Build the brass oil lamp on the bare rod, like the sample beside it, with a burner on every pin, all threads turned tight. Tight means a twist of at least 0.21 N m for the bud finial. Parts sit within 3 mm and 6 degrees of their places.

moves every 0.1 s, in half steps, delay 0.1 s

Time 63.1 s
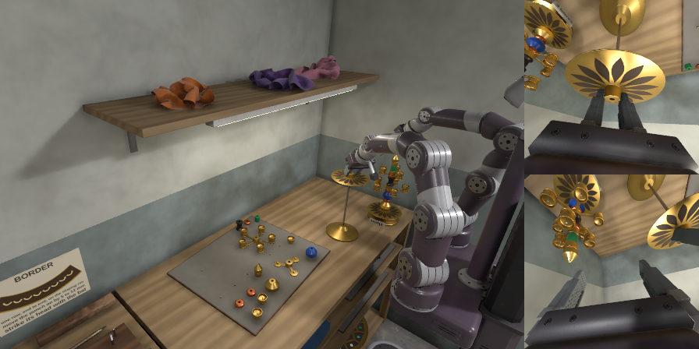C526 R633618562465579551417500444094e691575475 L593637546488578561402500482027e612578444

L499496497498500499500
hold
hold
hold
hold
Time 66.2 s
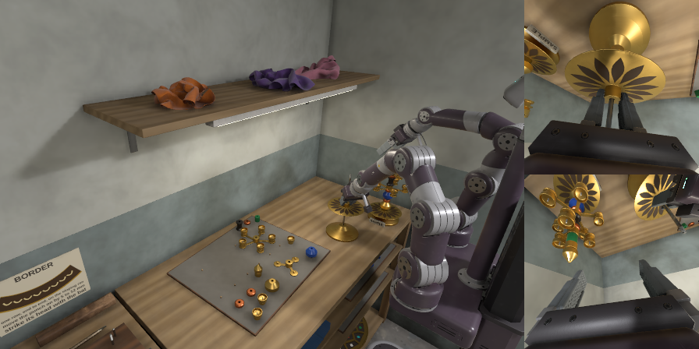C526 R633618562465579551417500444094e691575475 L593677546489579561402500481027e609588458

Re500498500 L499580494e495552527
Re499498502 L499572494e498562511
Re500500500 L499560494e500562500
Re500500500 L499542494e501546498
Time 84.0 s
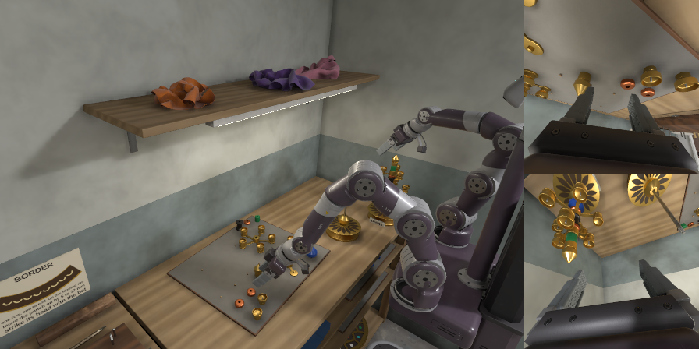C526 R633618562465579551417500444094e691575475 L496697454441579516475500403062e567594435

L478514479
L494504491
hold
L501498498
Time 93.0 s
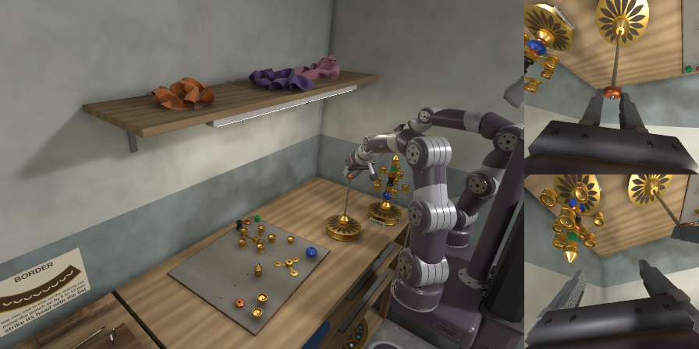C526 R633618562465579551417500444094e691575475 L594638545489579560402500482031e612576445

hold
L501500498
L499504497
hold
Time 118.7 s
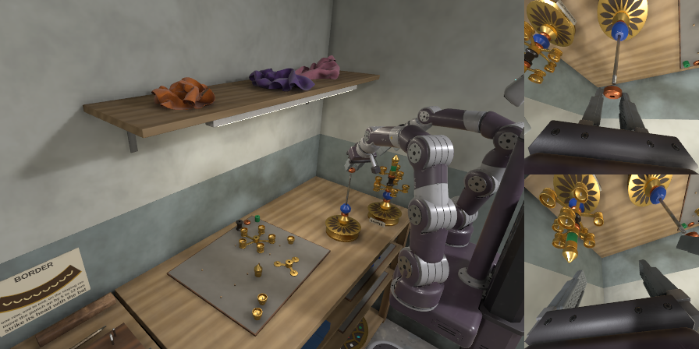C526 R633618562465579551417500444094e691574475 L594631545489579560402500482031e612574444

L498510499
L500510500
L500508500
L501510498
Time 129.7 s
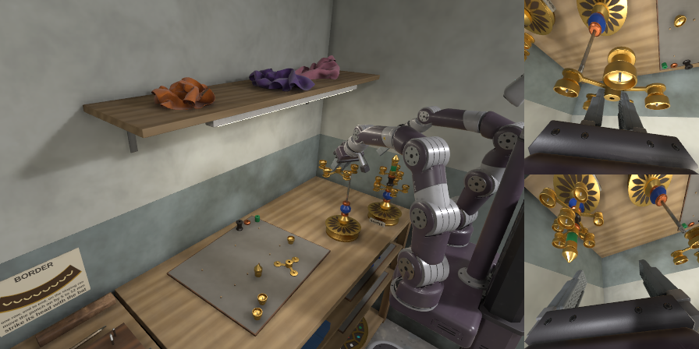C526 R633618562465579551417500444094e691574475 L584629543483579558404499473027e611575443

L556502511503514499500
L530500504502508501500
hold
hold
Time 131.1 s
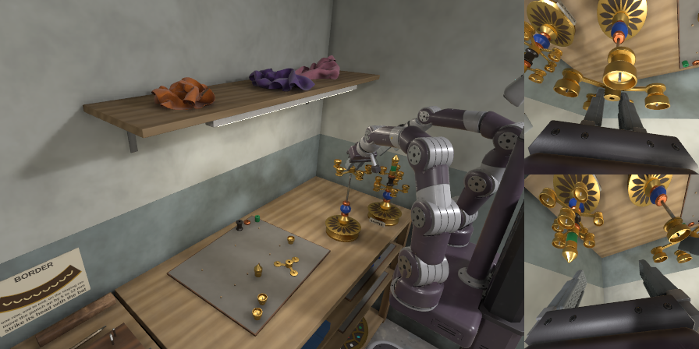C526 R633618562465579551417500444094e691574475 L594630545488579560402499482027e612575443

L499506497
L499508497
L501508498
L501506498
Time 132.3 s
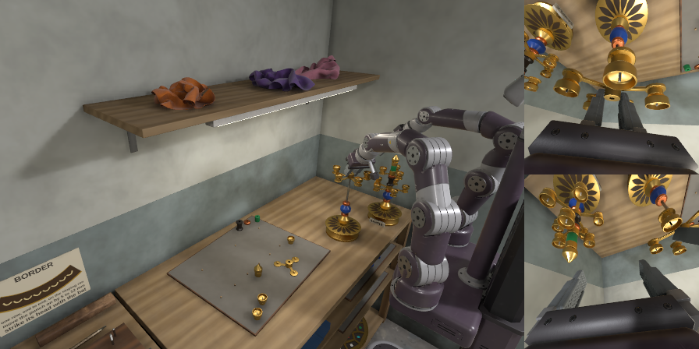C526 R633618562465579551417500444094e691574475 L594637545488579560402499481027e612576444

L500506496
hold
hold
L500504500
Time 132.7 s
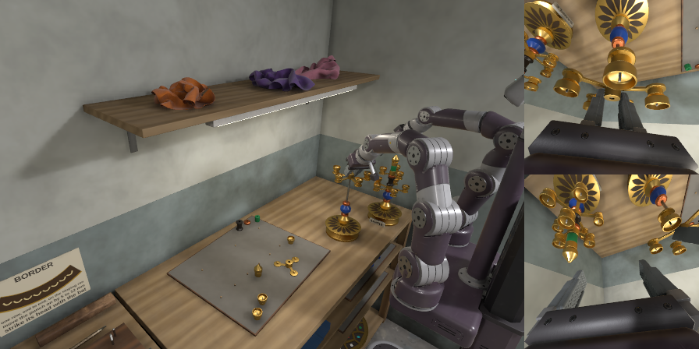C526 R633618562465579551417500444094e691574475 L594637545488578561402499481027e612576444

L500502504
hold
L499498502
L500492496503500499500
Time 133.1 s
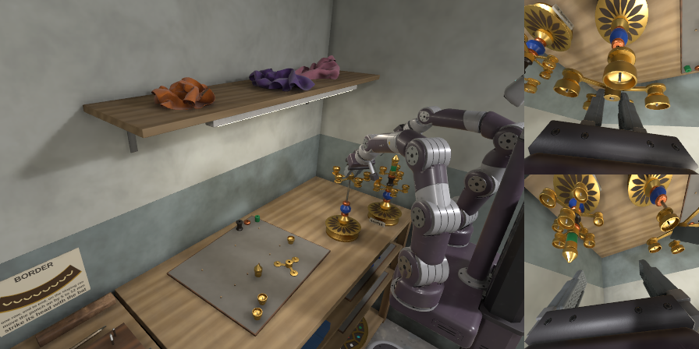C526 R633618562465579551417500444094e691574475 L594638546488579560402500482027e612577445

L501492491
hold
L501496494
L500498496
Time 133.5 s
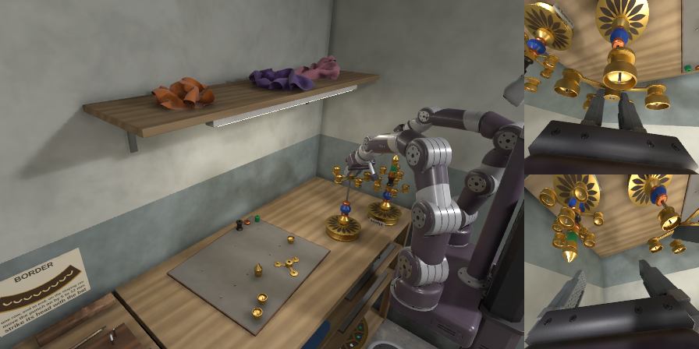C526 R633618562465579551417500444094e691574475 L594638545489579561402500482027e612576444

L501502498
hold
hold
hold
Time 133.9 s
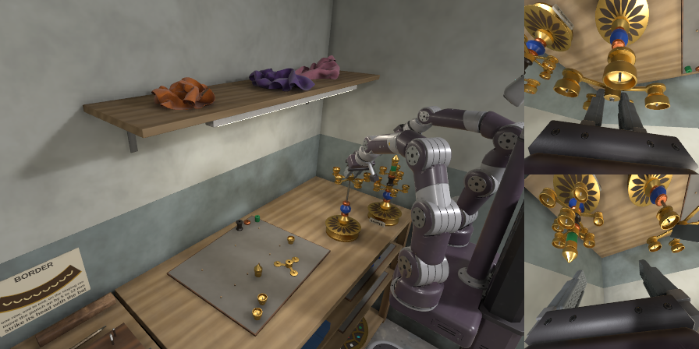C526 R633618562465579551417500444094e691574475 L594639545489579560402500482027e612577445

L499510497
L499528497
L500550496
L500560496
L500570496
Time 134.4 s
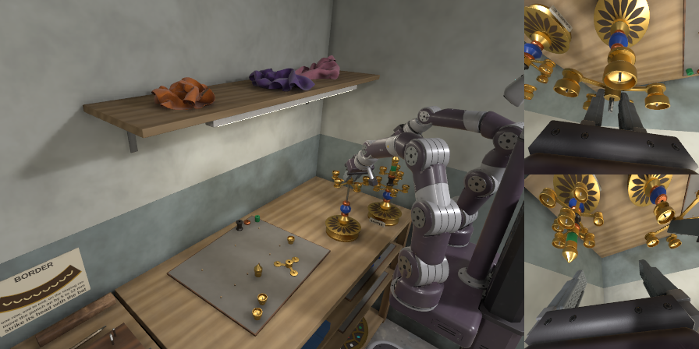C526 R633618562465579551417500444094e691574475 L594647545489579560402500481027e612578447

L500570496
L500564496
L501552494
L500534496
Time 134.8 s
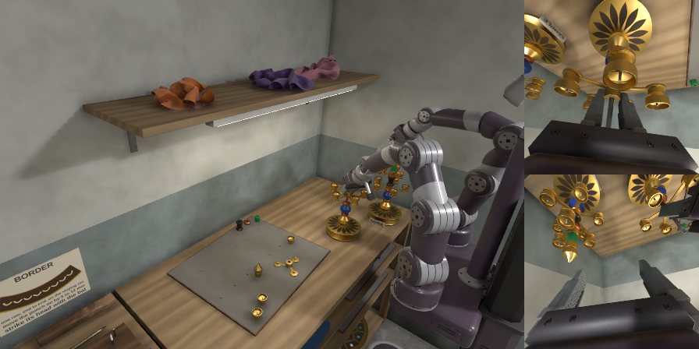C526 R633618562465579551417500444094e691574475 L593661546489579561402500482027e611581453

L500520496
L500508496
hold
hold
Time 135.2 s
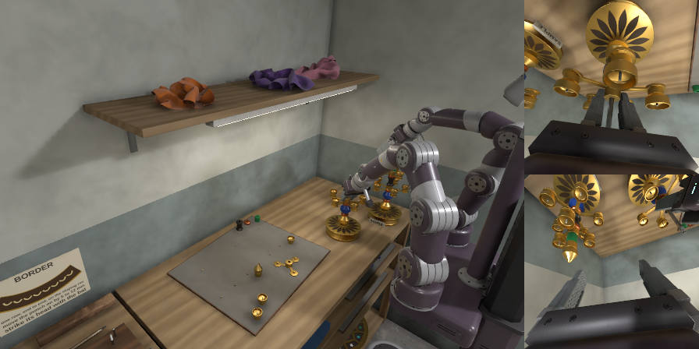C526 R633618562465579551417500444094e691574475 L594666546489579561402500482027e610582454

L502498497500500500518
hold
L500500496
hold
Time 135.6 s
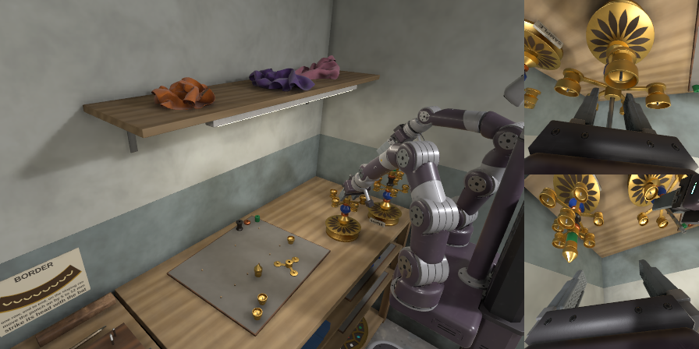C526 R633618562465579551417500444094e691574475 L594666545489579561402500482045e610582454

L499498497
L503484488
L503468476
L501454463
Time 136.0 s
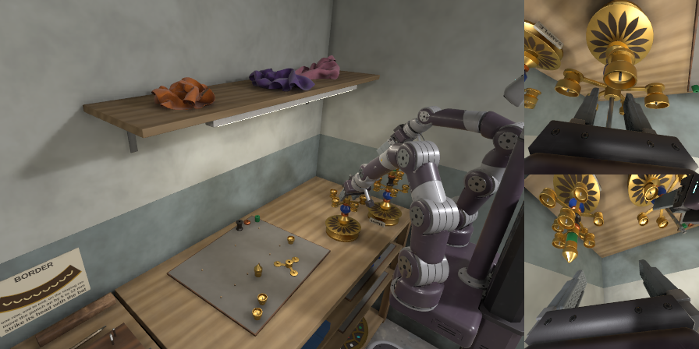C526 R633618562465579551417500444094e691574475 L594664544489579561402500482045e611581451

L497448456500498500500
L476452462500492500500
L450466471500486500500
L420484481502480501500
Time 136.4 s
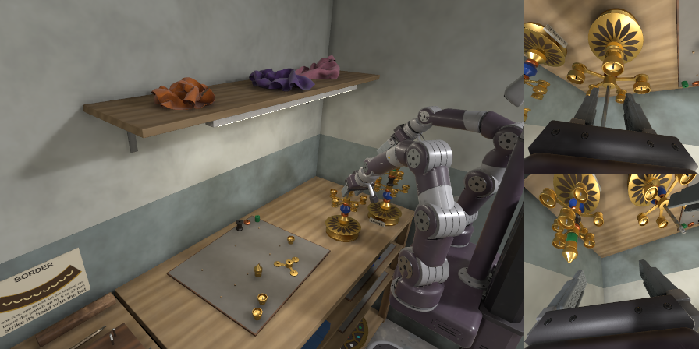C526 R633618562465579551417500444094e691574475 L591654536486578561402500478045e612577441

L398494491503474502500
L384506497503472502500
L382512501503474502500
L383518503503476502500
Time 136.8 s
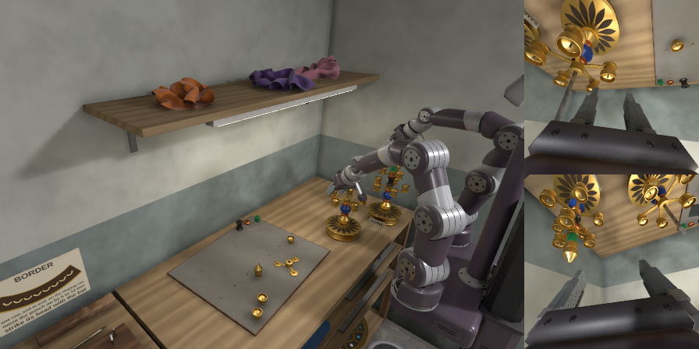C526 R633618562465579551417500444094e691574475 L571654535476577559407500462045e606578445

L384520506505476503500
L384524509504478505500
L386528510504480505500
L386530510506480506500
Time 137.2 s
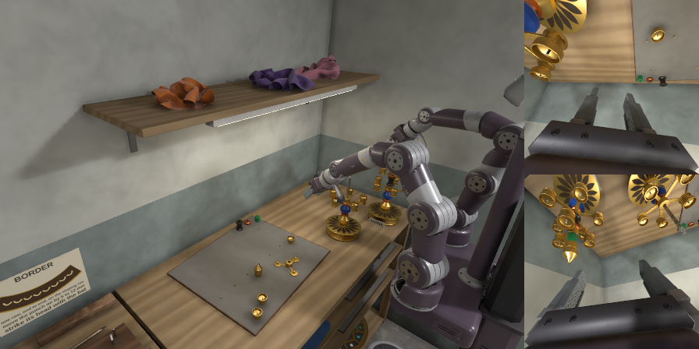C526 R633618562465579551417500444094e691574475 L547659537466575556414500448045e597584453

L387532508506482506500
L390534510505484503500
L389536512505484503500
L392538511504484505500
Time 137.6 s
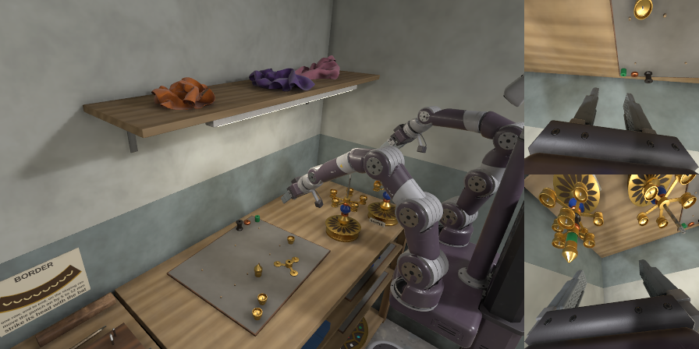C526 R633618562465579551417500444094e691574475 L524665539458573554421500438045e585592461

L392542511504486505500
L394544512504488505500
L397548512504488505500
L399550511502488504500
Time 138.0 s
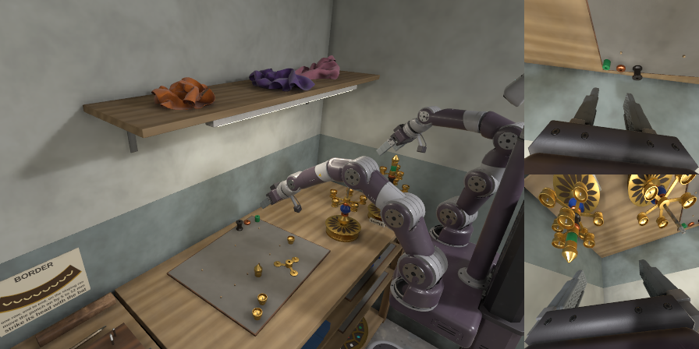C526 R633618562465579551417500444094e691574475 L503674542452571551427500431045e572606468

L402554510502488504500
L412558509502490504500
L423560507502492501500
L443550505
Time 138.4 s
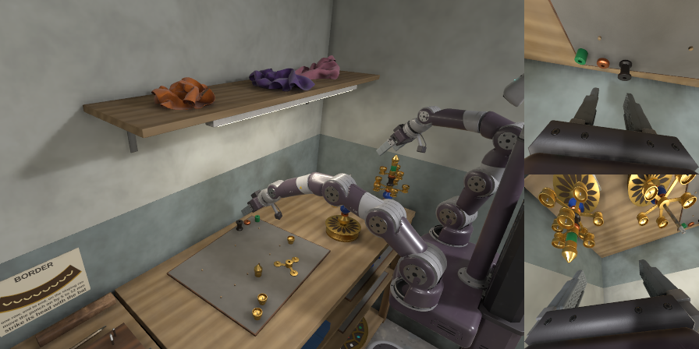C526 R633618562465579551417500444094e691574475 L483686545447570548433500426045e561626473

L461538502501496503500
L483518501
hold
hold
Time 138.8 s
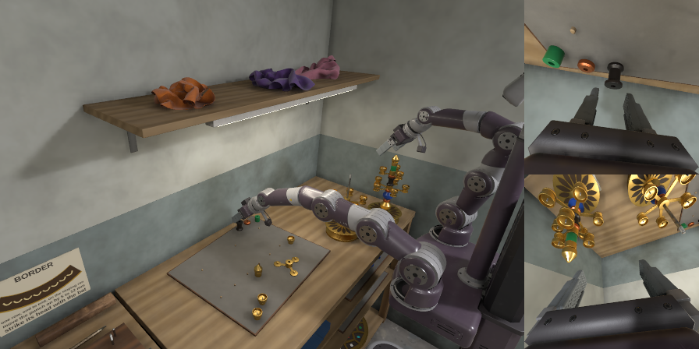C526 R633618562465579551417500444094e691574475 L476693545446570547434500425045e558634474

hold
L501500498
hold
L501506498
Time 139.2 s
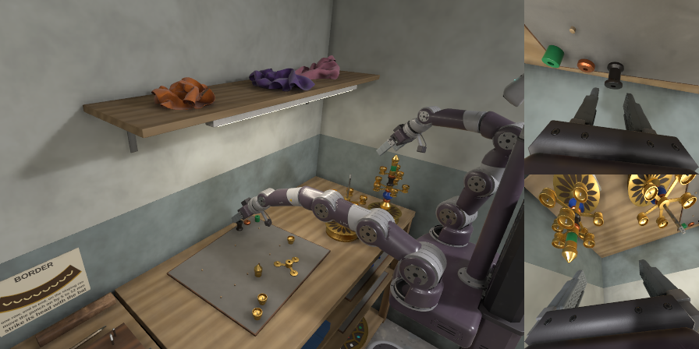C526 R633618562465579551417500444094e691574475 L476693545446570547434499425045e558635474

L504518498
L504526498
L504526498
L503516499
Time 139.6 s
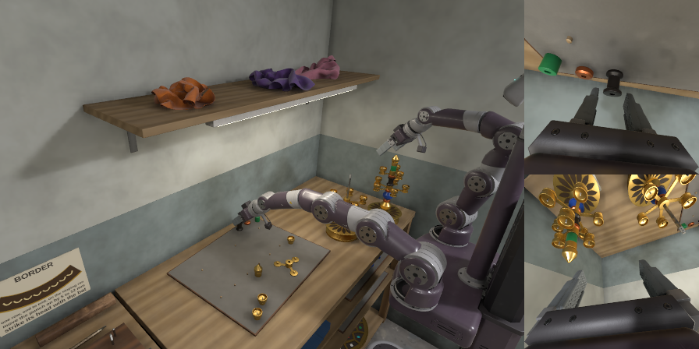C526 R633618562465579551417500444094e691574475 L477698545446570547434499425045e557637474

L501506498
hold
L501498498
hold
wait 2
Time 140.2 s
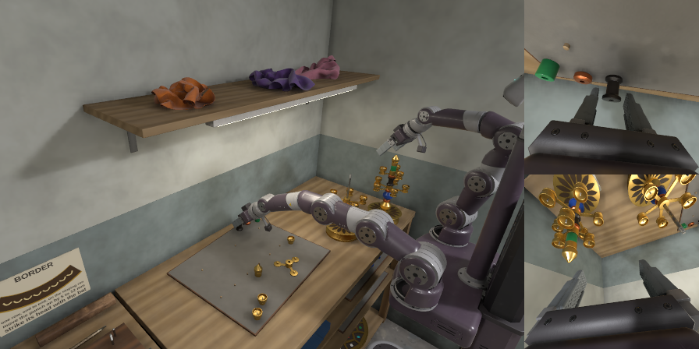C526 R633618562465579551417500444094e691574475 L477699545446570547434499425045e557638474

L503496499
hold
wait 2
L501498498500500500460
L501498498500500500460
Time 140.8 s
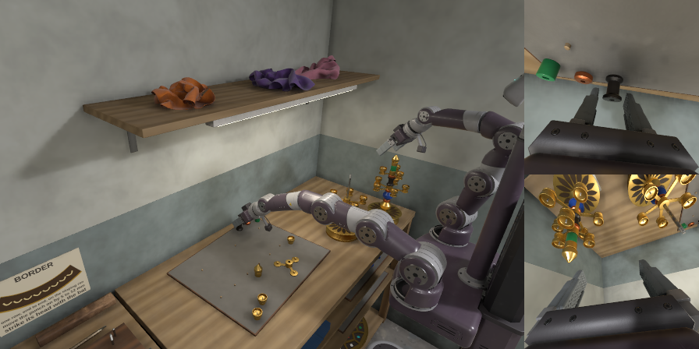C526 R633618562465579551417500444094e691574475 L477699545446570547434499425044e557638474

L503498499500500500469
hold
L501488498
L501470498
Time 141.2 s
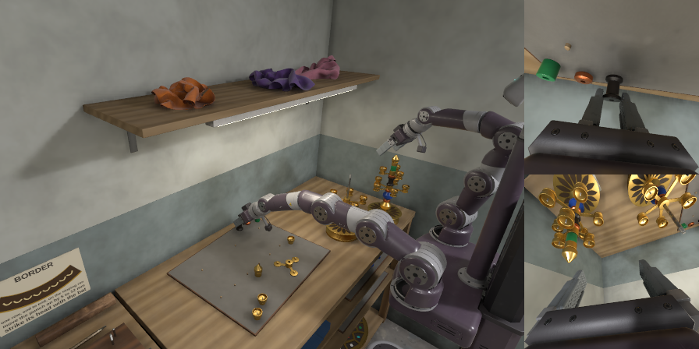C526 R633618562465579551417500444094e691574475 L477698545446570547434499425031e557637474

L506446499
L514432499500502500500
L531422500500504500500
L555422498500506500500
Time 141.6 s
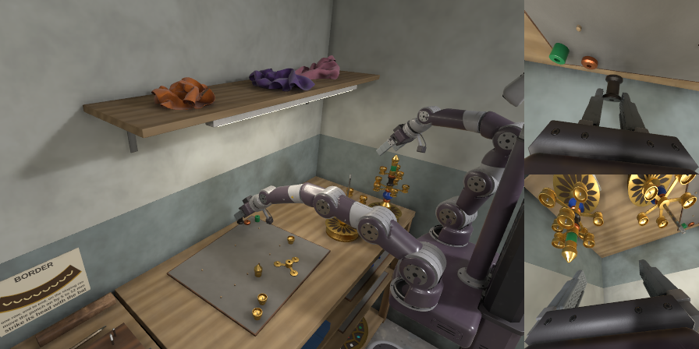C526 R633618562465579551417500444094e691574475 L480686545446570548433500426031e560627473

L575422499500508500500
L587426499500510500500
L592430500501510498500
L593434498501512498500
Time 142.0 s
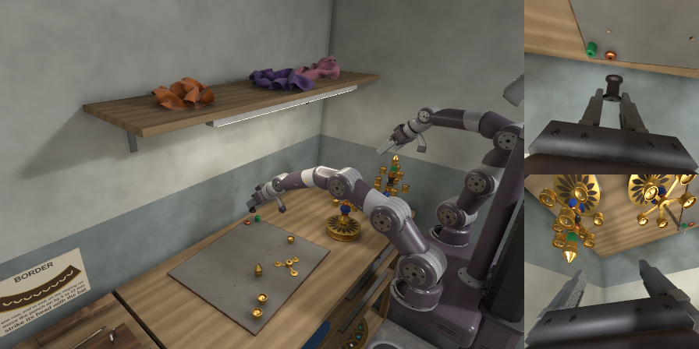C526 R633618562465579551417500444094e691574475 L496671545449569551429500430031e571608469

L597438499498512499500
L597440499498512499500
L599440500498514499500
L599442500500516500500
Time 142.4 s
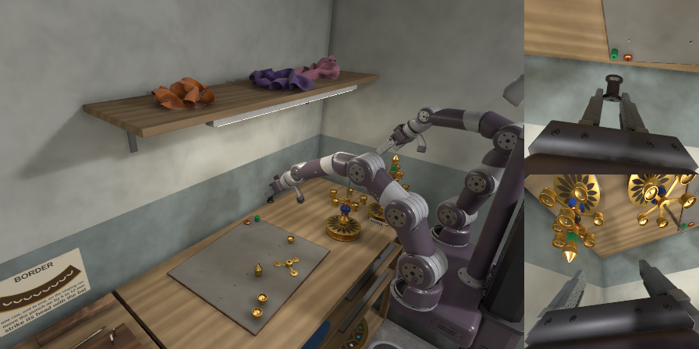C526 R633618562465579551417500444094e691574475 L516659545454570555423499436031e583594463

L600444501501516498500
L600444501501516498500
L602446499498516499500
L602448499498516499500
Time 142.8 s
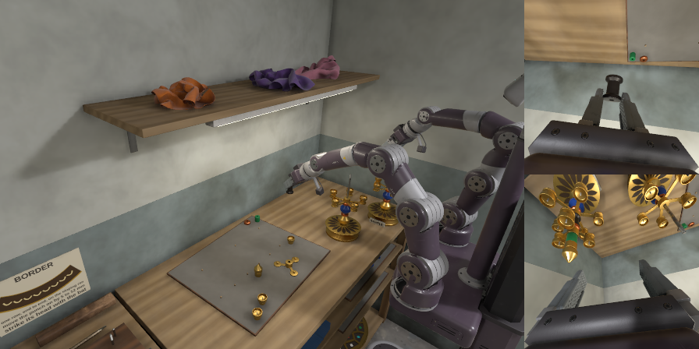C526 R633618562465579551417500444094e691574475 L536648545460570560416500445031e594585456

L603448500500518500500
L605450501501520498500
L605450501501520498500
L606452499500520500500
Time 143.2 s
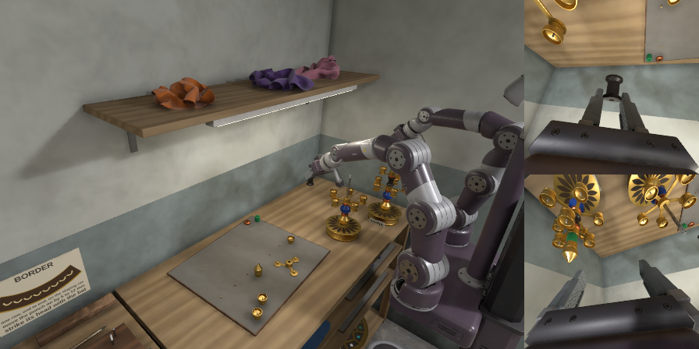C526 R633618562465579551417500444094e691574475 L558638545469569565410500456031e604579448

L606452499500522500500
L608454500498524499500
L605458501498524499500
L603462500501522498500
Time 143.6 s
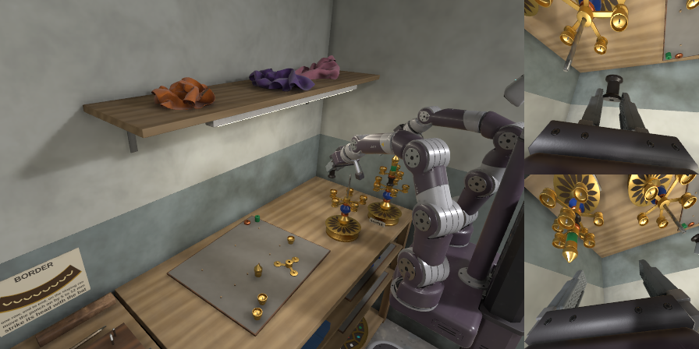C526 R633618562465579551417500444094e691574475 L579629545479570568404499471031e611576441

L587472499501520498500
L566482500501516498500
L539490501501510498500
L517496499
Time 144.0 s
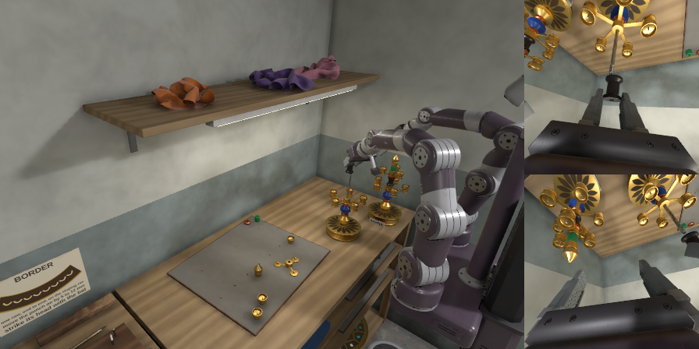C526 R633618562465579551417500444094e691574475 L593625545487570571402500481031e613575437

L506498499500502500500
hold
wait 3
L498500499
hold
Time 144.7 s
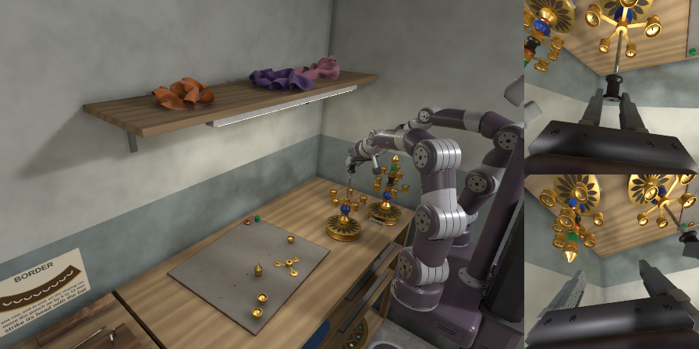C526 R633618562465579551417500444094e691574475 L594625545487570571402500482031e613575437

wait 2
L498500499
L498504499
L498508499
L500510500
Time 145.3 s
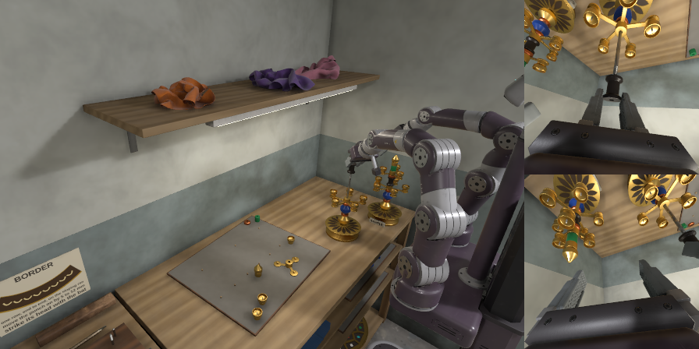C526 R633618562465579551417500444094e691574475 L594626545487570571402500482031e613575438

L500510500
L501510498
L499508497
L499508497
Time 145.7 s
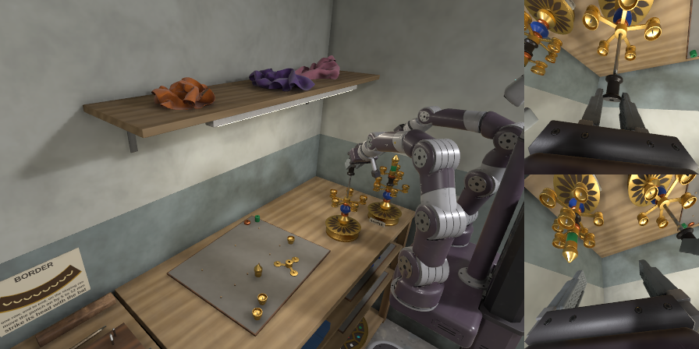C526 R633618562465579551417500444094e691574475 L594629545487570571402500482031e613575438

L499508497
L501510498
L501510498
L501510498
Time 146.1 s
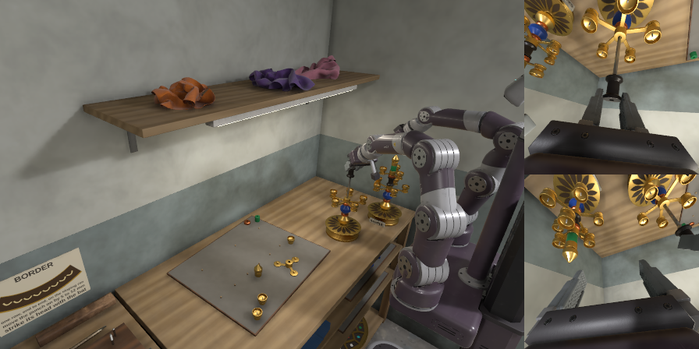C526 R633618562465579551417500444094e691574475 L594631545487570571402500482031e613575439

L499510497
L499510497
L498506499
hold
